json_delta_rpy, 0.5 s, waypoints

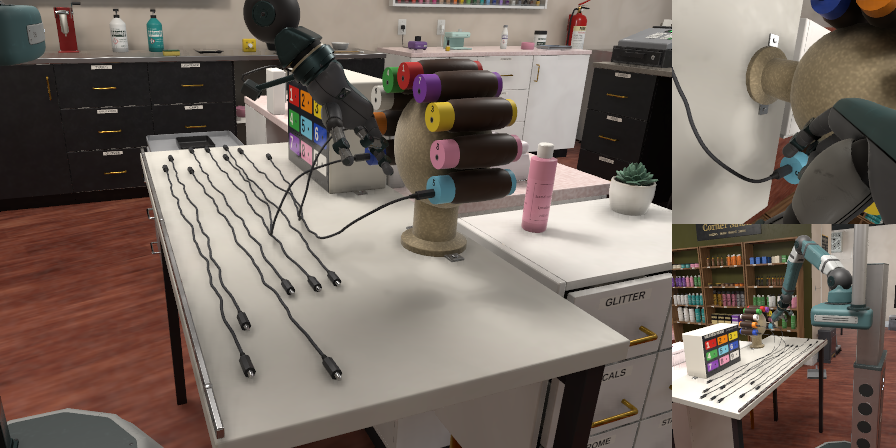R 568 -355 172, 6 -73 -68, 86 38 -33, 49, tips 15 3 125, 15 90 125, 6 44 74. Camera 254 -1036 370, 34 87 -36, 93 -36 2

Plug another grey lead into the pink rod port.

{"arm": {"position": {"x": -7.4, "y": -1.8, "z": -9.7}, "rotation": {"roll": 11.6, "pitch": -8.8, "yaw": -17.2}, "grip": 0.50, "thumb": {"thumb_x": 0.4, "thumb_y": 0.3, "thumb_z": -0.2}, "index": {"index_x": -0.1, "index_y": -0.1, "index_z": 0.0}, "middle": {"middle_x": 0.5, "middle_y": -0.2, "middle_z": -0.4}}}
